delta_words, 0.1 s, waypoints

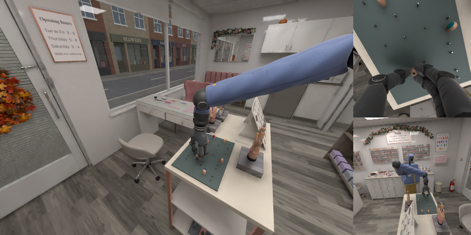R 119 519 512, 0 100 0, 49 0 -87, 6, tips 0 -14 177, 15 13 178, -15 14 179. Camera 1412, 0 47 88, 100 0 0

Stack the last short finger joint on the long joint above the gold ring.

R right 31 up 34 ccw 5 close 6t500504499i500497499m500497499
